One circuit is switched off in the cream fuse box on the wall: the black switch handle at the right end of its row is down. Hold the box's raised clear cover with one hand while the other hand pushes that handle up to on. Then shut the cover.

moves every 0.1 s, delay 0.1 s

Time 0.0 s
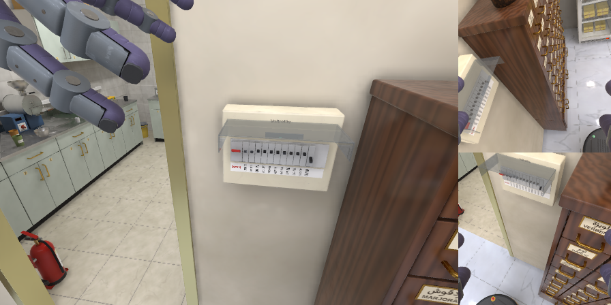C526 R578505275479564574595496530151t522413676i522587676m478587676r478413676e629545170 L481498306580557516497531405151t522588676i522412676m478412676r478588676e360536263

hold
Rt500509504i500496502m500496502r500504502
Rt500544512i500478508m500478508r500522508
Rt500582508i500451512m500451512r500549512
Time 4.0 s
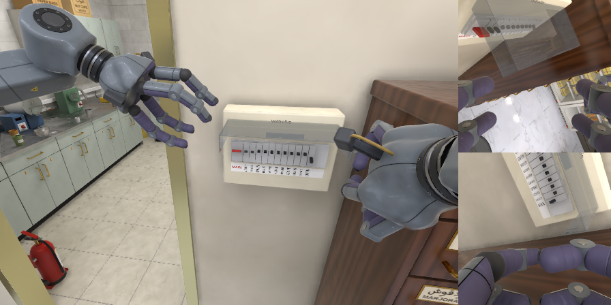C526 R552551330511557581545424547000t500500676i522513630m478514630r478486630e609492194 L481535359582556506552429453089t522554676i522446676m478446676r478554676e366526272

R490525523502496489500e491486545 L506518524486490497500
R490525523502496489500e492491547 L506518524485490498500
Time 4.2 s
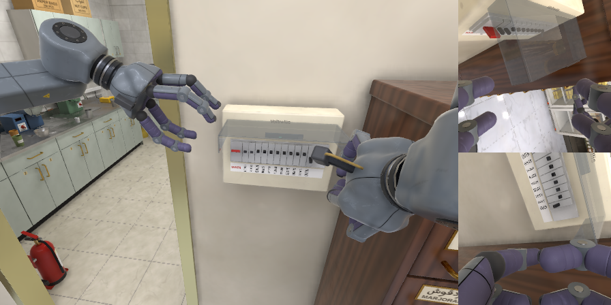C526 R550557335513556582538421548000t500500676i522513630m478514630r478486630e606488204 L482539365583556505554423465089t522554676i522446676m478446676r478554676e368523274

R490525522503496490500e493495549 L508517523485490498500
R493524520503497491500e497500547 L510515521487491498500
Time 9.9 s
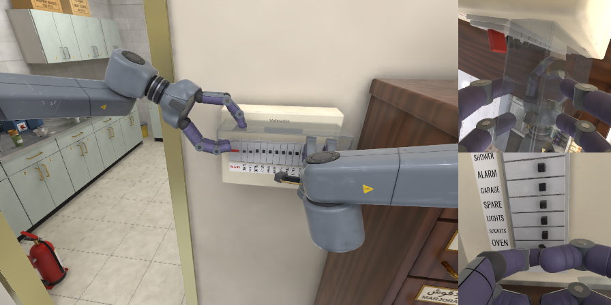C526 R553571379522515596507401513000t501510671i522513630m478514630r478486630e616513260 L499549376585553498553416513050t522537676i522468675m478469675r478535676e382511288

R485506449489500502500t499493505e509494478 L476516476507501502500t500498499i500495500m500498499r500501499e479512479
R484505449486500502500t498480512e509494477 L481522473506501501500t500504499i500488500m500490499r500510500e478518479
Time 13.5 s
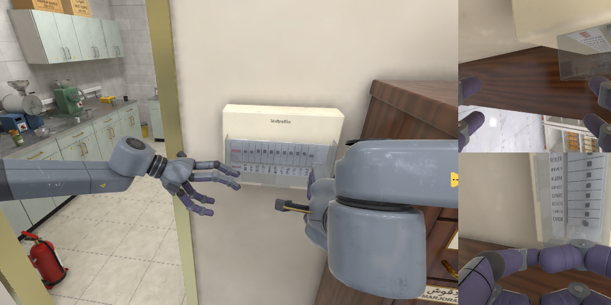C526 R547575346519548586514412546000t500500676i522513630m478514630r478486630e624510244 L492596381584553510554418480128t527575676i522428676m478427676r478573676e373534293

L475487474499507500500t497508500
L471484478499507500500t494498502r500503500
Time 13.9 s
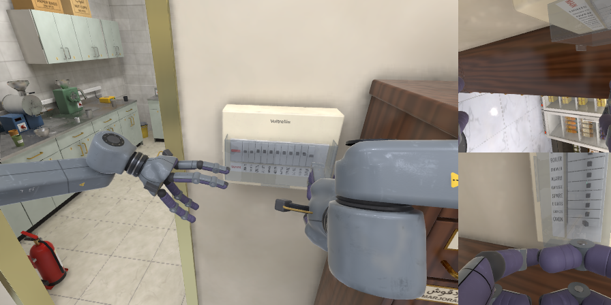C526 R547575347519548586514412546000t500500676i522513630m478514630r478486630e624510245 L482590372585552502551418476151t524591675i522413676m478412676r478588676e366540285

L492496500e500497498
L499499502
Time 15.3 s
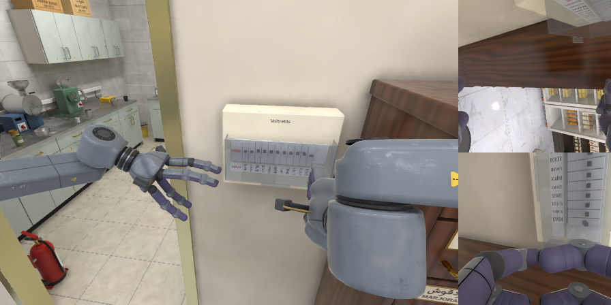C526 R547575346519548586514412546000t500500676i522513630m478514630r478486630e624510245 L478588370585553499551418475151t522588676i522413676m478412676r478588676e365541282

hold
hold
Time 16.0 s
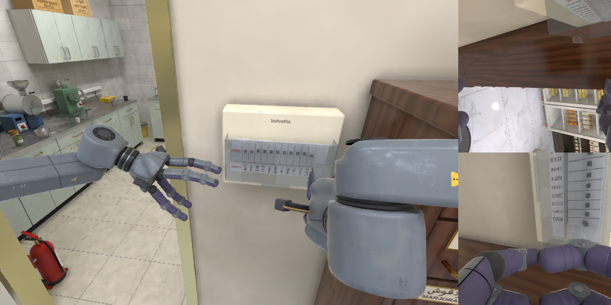C526 R547575346519548586514412546000t500500676i522513630m478514630r478486630e624510245 L478588370585553499551418475151t522588676i522413676m478412676r478588676e365541282

hold
hold
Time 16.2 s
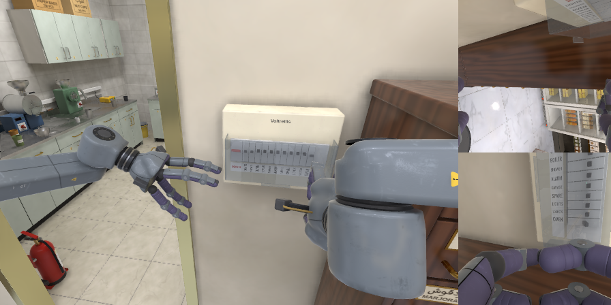C526 R547575346519548586514412546000t500500676i522513630m478514630r478486630e624510244 L478588370585553499551418475151t522588676i522413676m478412676r478588676e365541282

hold
hold
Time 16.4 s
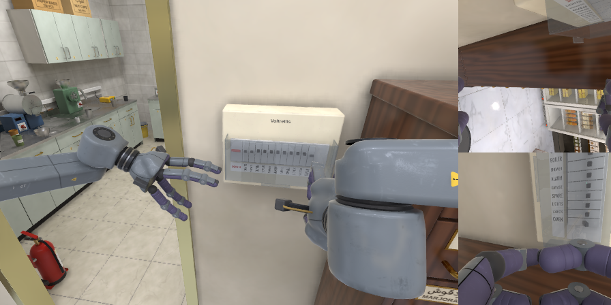C526 R547575346519548586514412546000t500500676i522513630m478514630r478486630e624510244 L478588370585553499551418475151t522588676i522413676m478412676r478588676e365541282

done
